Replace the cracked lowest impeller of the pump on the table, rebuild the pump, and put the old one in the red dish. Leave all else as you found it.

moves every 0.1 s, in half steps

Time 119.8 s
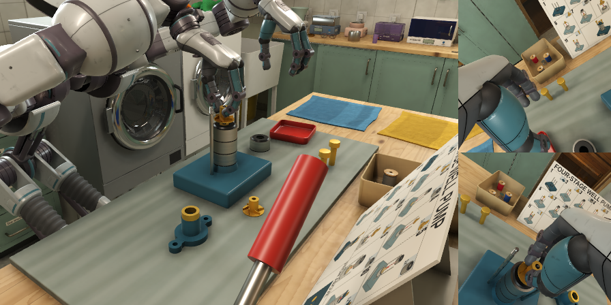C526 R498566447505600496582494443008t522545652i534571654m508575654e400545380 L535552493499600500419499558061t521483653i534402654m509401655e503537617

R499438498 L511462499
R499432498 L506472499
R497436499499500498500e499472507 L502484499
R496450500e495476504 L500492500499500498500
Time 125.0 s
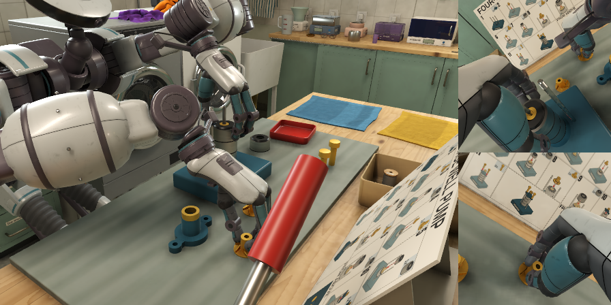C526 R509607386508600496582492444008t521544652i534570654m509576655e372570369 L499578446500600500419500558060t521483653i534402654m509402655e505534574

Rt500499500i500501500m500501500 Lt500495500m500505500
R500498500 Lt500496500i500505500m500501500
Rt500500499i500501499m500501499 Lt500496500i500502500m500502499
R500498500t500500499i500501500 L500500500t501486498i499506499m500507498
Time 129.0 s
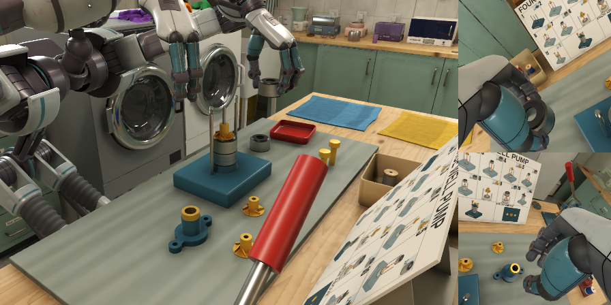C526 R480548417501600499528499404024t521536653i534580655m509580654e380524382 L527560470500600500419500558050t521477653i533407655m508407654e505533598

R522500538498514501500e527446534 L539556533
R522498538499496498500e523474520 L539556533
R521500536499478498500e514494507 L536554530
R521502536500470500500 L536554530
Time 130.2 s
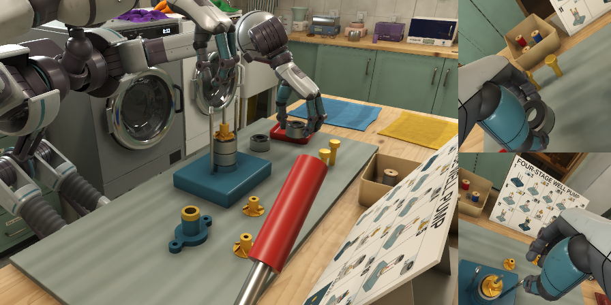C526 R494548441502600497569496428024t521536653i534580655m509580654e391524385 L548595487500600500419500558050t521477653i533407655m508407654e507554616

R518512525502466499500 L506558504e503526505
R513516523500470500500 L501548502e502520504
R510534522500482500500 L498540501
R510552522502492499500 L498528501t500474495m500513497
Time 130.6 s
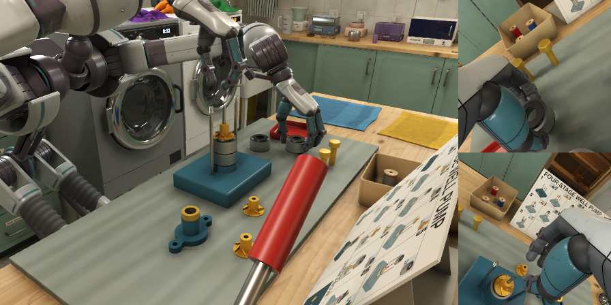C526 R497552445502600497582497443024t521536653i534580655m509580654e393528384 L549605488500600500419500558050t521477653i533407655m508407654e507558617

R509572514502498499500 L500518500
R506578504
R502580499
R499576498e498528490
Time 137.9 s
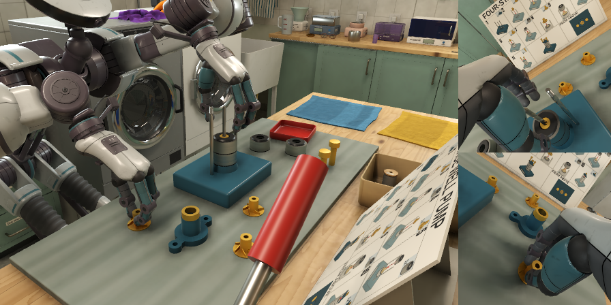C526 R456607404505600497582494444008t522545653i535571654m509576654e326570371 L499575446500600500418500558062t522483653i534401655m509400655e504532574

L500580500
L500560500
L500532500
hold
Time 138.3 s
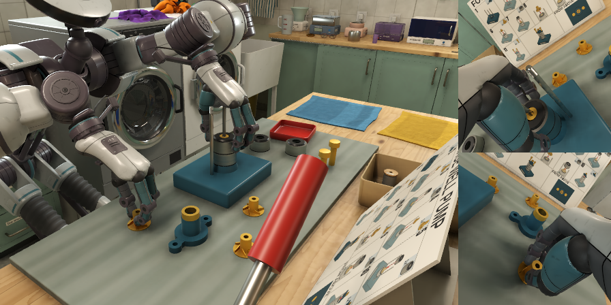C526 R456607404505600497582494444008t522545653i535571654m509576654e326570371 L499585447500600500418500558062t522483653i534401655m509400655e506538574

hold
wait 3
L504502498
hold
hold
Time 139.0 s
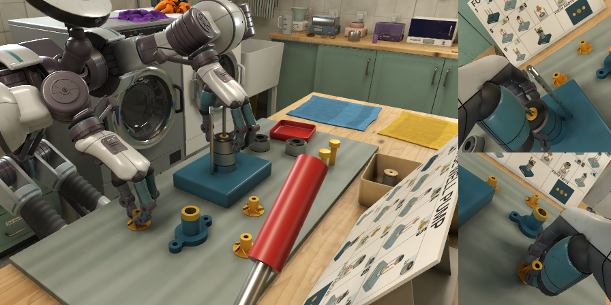C526 R456607404505600497582494444008t522545653i535571654m509576654e326570371 L499585447500600500418500558062t522483653i534401655m509400655e507538574

hold
R500504500t500517494i498493497m499489495 Lt500498500i500502500m500502500
R500502500t500506498i499498499m500496498 L502502499t500495500i500505500m500506500
Rt500499500i500501500m500501500
Lt500496500i500505500m500506500
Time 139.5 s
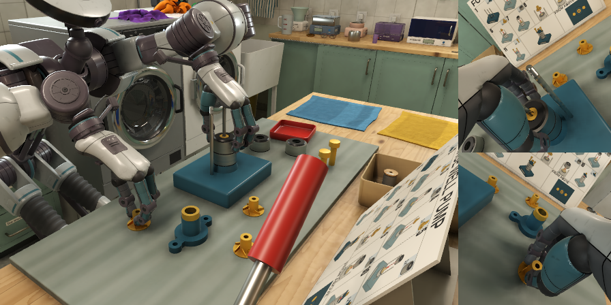C526 R456607404505600497582494444010t522544653i535572654m509576654e326570371 L499586446500600500418500558055t522480653i534405655m509405655e507538574

Rm500501500 Lt500501500i500505500m500506500
R500498500t500499500i500501500 Lt500496500i500502500m500502499
R500478500t500498500i500503500m500503500 Lt501486498i499506499m500506498
R502456499t500493500i500508500m500506500 Lt502475495i499509498m500509496
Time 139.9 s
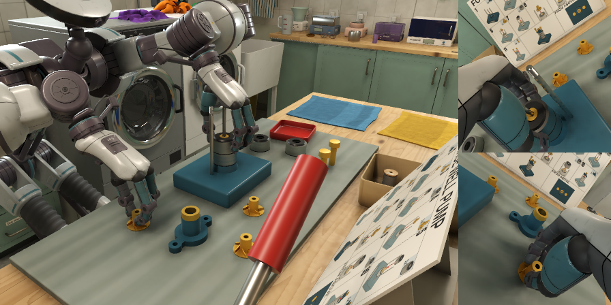C526 R456606404505600497582494443014t522542653i535574654m509579655e326570371 L500586446500600500418500558052t522480653i534407655m509407655e507538574

R504428498t500492500i499507500 Lt502473495i499511498m500511497
R506414495t500495500m500502500 L500496500t502473495i499513498m500513497
R513400490501500502500i499501500m500498500e533470496 L500476500i499514498
R520398486502500504500e544464495 L500452500
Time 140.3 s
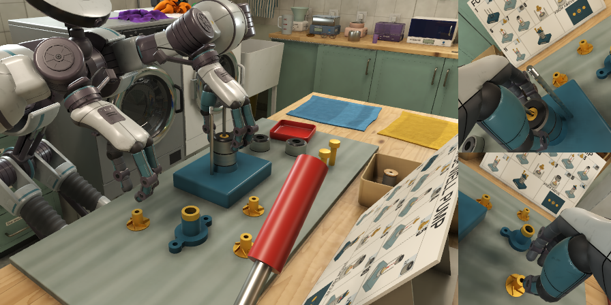C526 R457590403505600498582495443026t522535653i534581654m509583655e330566370 L499585446500600500418500558050t522478653i534407655m509408655e506538574

R524396485502500504500e550462494 L499420498t501474494
R525398482e551464496 L497404499
R526396479502500504500t499500500 L499388498
R524398480e561468498 L497396499e479448497
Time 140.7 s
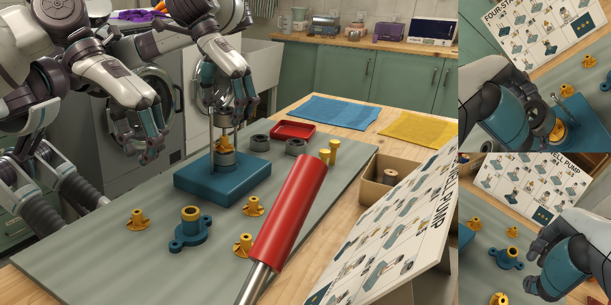C526 R462569399503600499582497444025t522535653i534580654m509581655e341558370 L499566446500600500418500558050t521478653i534407655m509408655e503530574

R525404482502500504500 L498414501
R524414485 L500436500
R518430487499500503500 L502468499
R514450491
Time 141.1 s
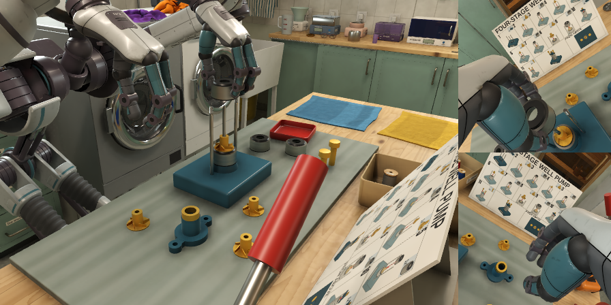C526 R466551396500600500583500444025t521535653i534580654m509581655e351552370 L499553446500600500418500558050t521478653i534407655m509408655e500523573

R508474494
hold
hold
hold
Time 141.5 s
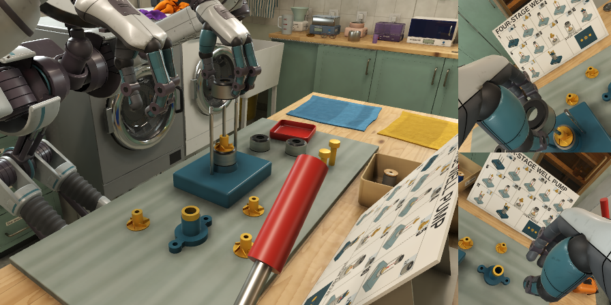C526 R468548395500600500583500444025t521535653i534580654m509581655e354551370 L499553446500600500418500558050t521478653i534407655m509408655e500523573

hold
R509500516500508500500 L521498512
R519500531500514500500 L547496525t503474494
R530500550500520500500 L576496540e510514541
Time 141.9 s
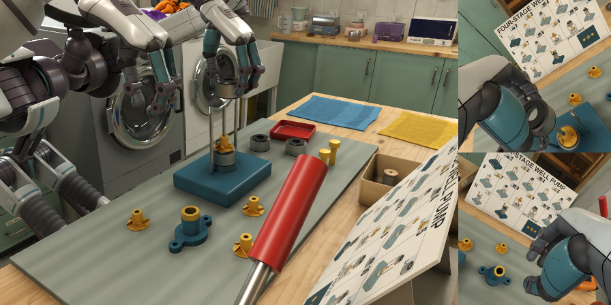C526 R469548398500600500580500440025t521535653i534580654m509581655e357550370 L503553448500600500418500558050t522478653i534407655m509408655e501524575

R537500562500526500500e560466512 L592496548e512516550
R541500569497530499500e574458517 L599502551e513522556
R542500571497532499500e583456521 L599510551e513526551
R542500573500532500500 L598522550e514534549
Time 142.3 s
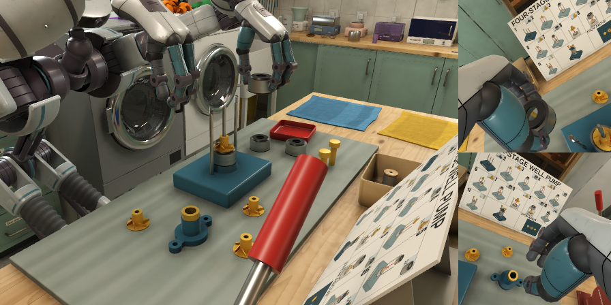C526 R477548411501600499566499425025t521535653i534580654m509581655e370542373 L522553458499600500418499558050t522478653i534407655m509408655e504528585

R544500572500528500500 L597530548e513536547
R544500572498510501500 L595540549e512538545
R542500573497490499500 L592546548e511538539
R540500572499476498500 L590546547e510540537
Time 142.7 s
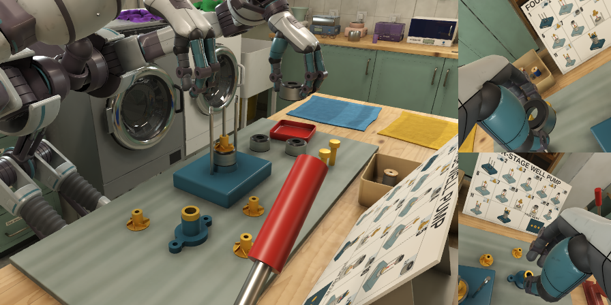C526 R486548425501600498560498420025t521535653i534580654m509581655e386536378 L541561468499600500418499558050t522478653i534407655m509408655e506536594

R539500570499470498500 L586548544499500498500e510542535
R540500567500468500500 L589548545e508538532
R538504564500470500500 L592550546e506534528
R532512556500472500500 L592548546e505536526
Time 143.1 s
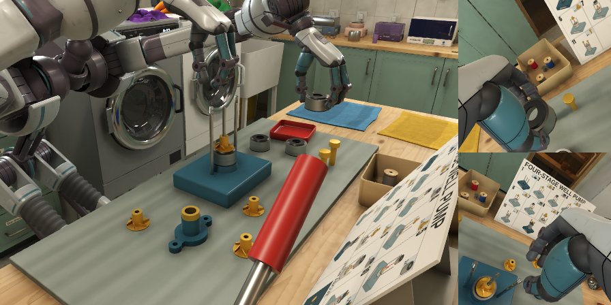C526 R493548439502600498575497434025t521535653i534580654m509581655e394534382 L559571477500600500419500558050t522478653i534407655m509408655e508544600

R525524546501474497500 L586550544e506536522
R520540533501484497500 L573554539e505534520
R512556521e508516498 L560562530e505534515
R507570510e505532491 L538578520e505540515
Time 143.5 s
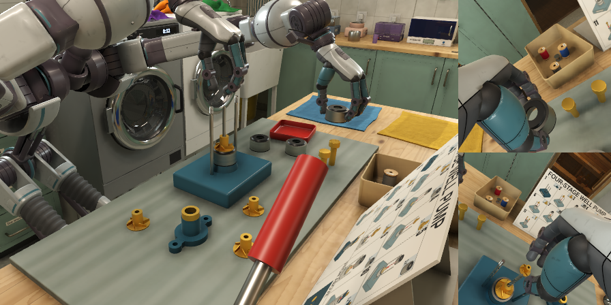C526 R498556447502600498582497443025t521535653i534580654m509581655e398537382 L575582485500600500419500558050t522478653i534407655m509408655e509551604

R502574504 L523586511e505544515
R499582498 L506592504e504542514
R499582498 L500588500e504540509
R500576500 L497568499e502528508
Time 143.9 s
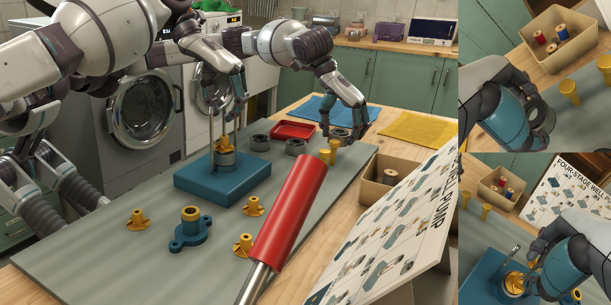C526 R498571447503600498582496443025t521535653i534580654m509581655e398544380 L578600486500600500418500558050t522478653i534407655m509408655e510559606

R498572501 L499556503
R500554500 L500528500
R500542500 L500510500
R500520500
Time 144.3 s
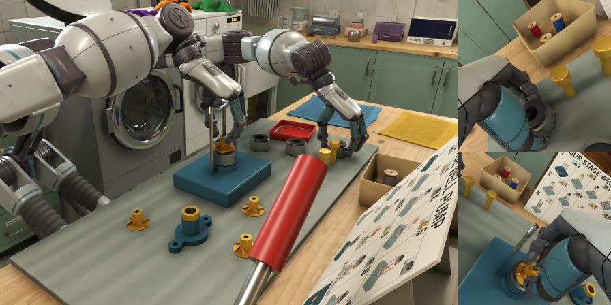C526 R498583447503600498582497443025t521535653i534580654m509581655e397549378 L578607486500600500418500558050t522478653i534407655m509408655e510563607

R500508500
hold
hold
Rt500503500i500497500m500496500 Lt501487498i499507499m500507498
R500502500t500504500i500496500m500495500 L500502500t500501500i500501500m500501500
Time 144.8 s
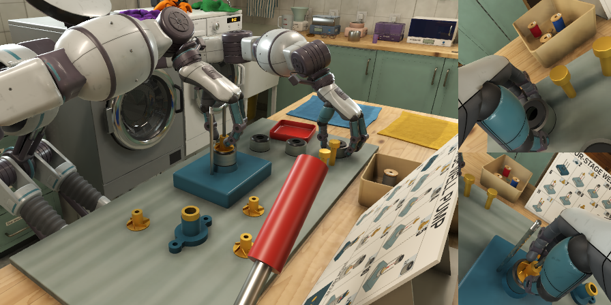C526 R498584447503600498582497443022t521537653i534579654m509579655e397550378 L578607486500600500418500558051t522478653i534407655m509408655e510563607

Rt500504500i500495500m500494500 Li500499500m500499500
Rt500504500i500495500m500499500 L500498500
Rt500504500i500501500 L500488500t500499500i500498500m500499500
Ri500501500 L500472500t501500500m500499500
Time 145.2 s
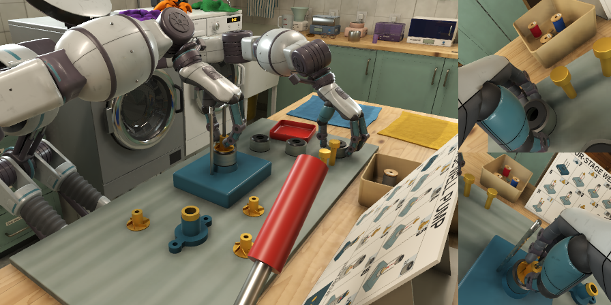C526 R498584447503600498582497443015t521541653i534577655m509577655e397550378 L578606486500600500418500558055t522481653i534405655m509406655e510562607

Rt500504500 L500452500t500504500i500495500m500494500
Rt500499500i500499500m500498499 L500440500
Rt501508497i499494498m500494497 L500434500t499503500e497464493
Rt502516494i498490497m499489496 L497432499t499500500i499499500m500499500
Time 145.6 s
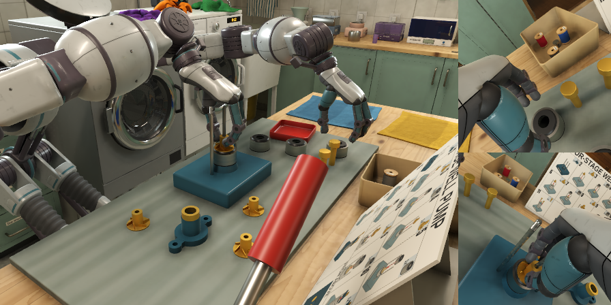C526 R498585447503600498582497443013t521543652i534576654m509576654e397550378 L578594486500600500418500558063t522484653i534401655m509401655e510558606

Rt503523492i498488496m499487495 L491428500
Rt502521493m499489496 L483432501
L471436504
L463438506e491466513
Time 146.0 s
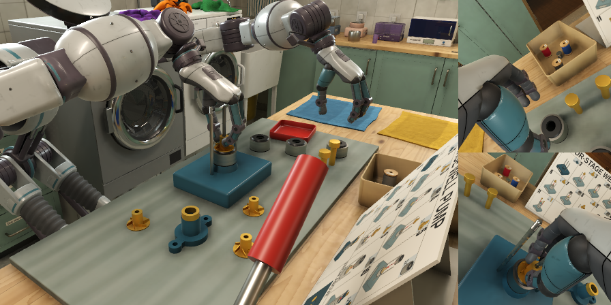C526 R498585447503600498582497443010t522545652i534575654m509575654e397550378 L574581487500600500418500558062t521483653i533401655m509401655e509552606

L453444508
R500496500i498491497 L447446509
R501494502499500498500 L442448509
R498490501t502521492i498490497m500488495 L443448511
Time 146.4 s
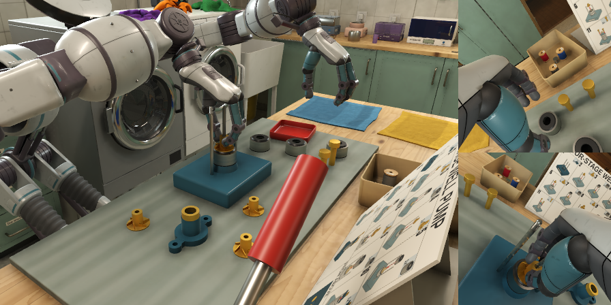C526 R498584447503600498582496443010t521545652i533575654m509576655e397550378 L563570489500600500418501558062t521483653i533401655m509401655e507546610

R498486501498500496500t503525490i498488496m499487494 L441450510e489472518
R498476501497500497500t503527489i498486495m499485493 L441448510e489470514
R498460501497500497500t503529488 L441448510e488468512
R498442501m500485493 L443448511e488470512
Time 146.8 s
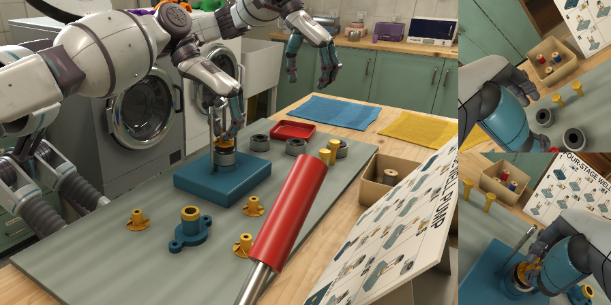C526 R498580447505600496582494443008t523546652i534574654m508575654e397549379 L552560491500600500418501558062t521483653i533401655m509401655e505540613

R500416500499500498500t501528488 L443450511
R500402500 L443452511
R498400501e501454513 L449456508
R498404501499500498500e501456513 L457462507
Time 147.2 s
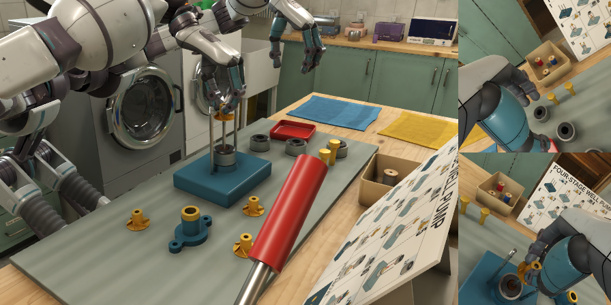C526 R498563447505600496582494443008t523546652i534574654m509575655e398542381 L541551492500600500418501558062t521483653i533401655m509401655e502535615

R500416500e504462514 L468472506
R498434501e502472510 L476480505
R498464501e501482506 L488490503
R502498499e501496502
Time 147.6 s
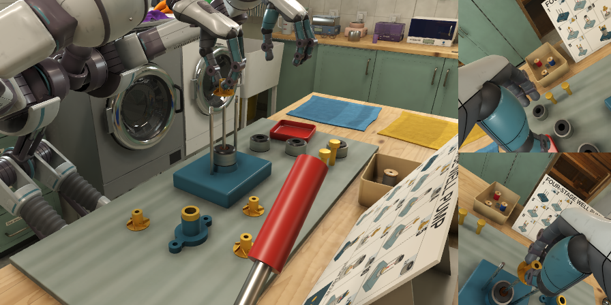C526 R498552447506600496582493443008t523546652i534574654m509575654e398536383 L537547493500600500418500558062t521483653i533401655m509401655e501533616

hold
R502508499t499527488m499485492 L501502497
hold
hold
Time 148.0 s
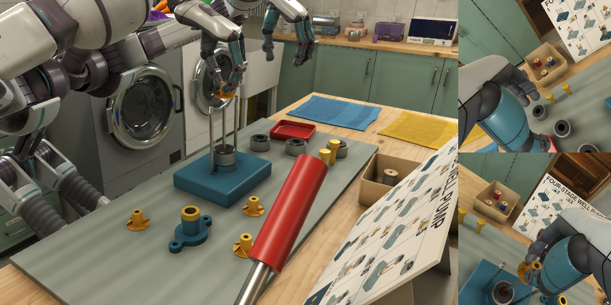C526 R498553447506600496582493443008t523546652i534574654m508575654e398536383 L537547493500600500418500558062t521483653i533401655m509401655e501533616

hold
R498500501 L496498502
hold
hold
